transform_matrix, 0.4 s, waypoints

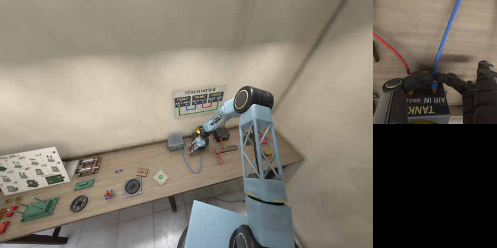R 676 276 841, 0 9 -100, -49 87 8, 0, tips 0 -13 158, 30 108 171, 0 9 160, -30 95 177. Base. Head 15 45. Camera 18 225 1814, 68 19 -71, 27 -96 0
matrix: -0.872 -0.489 0.004 0.676 -0.487 0.869 0.091 0.276 -0.048 0.077 -0.996 0.841; gripper: 0.000; thumb: 0.000 -0.013 0.158; index: 0.030 0.108 0.171; middle: 0.000 0.009 0.160; ring: -0.030 0.095 0.177
base: 0.000 0.000 0.000
head: 0.268 0.784

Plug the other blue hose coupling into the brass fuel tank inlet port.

matrix: -0.872 -0.489 0.005 0.682 -0.487 0.869 0.091 0.280 -0.049 0.077 -0.996 0.842; thumb: 0.000 -0.002 0.151; index: 0.030 0.107 0.170; middle: 0.000 -0.009 0.149
